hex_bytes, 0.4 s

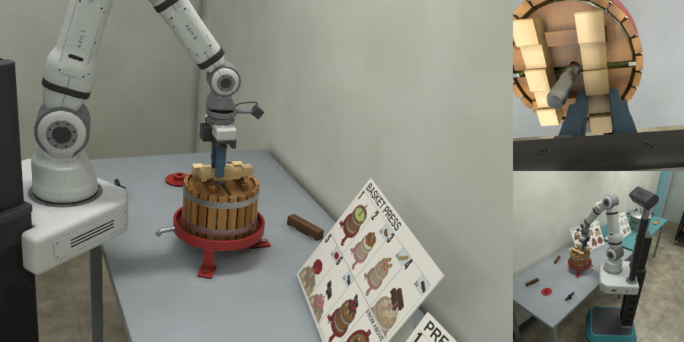R -43 637 1476, 0 100 0, 33 0 -94, 23. Base. Camera 1629, 3 39 92, 100 -8 0

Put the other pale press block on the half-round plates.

81180C8AB800800800FF5800800800
